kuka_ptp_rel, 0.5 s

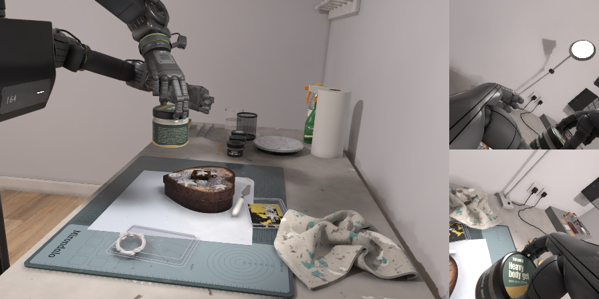R joints 142 13 -142 102 103 -71 117, 533 -148 244, 0 0 -100, 63 -78 0, 65, tips 13 -1 104, 21 77 105, 5 77 105, -9 36 47, -18 35 42. L joints 64 48 -75 111 12 -3 150, 531 -2 249, -8 -100 0, -100 8 0, 81, tips 12 11 103, 18 -89 104, 3 -89 105, -11 -90 102, -24 -88 85. Torso joints 622. Camera 720 -884 397, -10 95 -29, 99 12 5

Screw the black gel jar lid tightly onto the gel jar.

R: PTP_REL {A1 -16.08, A2 24.56, A3 14.28, A4 4.83, A5 -23.82, A6 11.00, A7 -37.88}
R: GRIP(50.0)
L: PTP_REL {A1 -0.16, A2 0.02, A3 0.09, A4 0.02, A5 -0.07, A6 0.04, A7 -0.04}
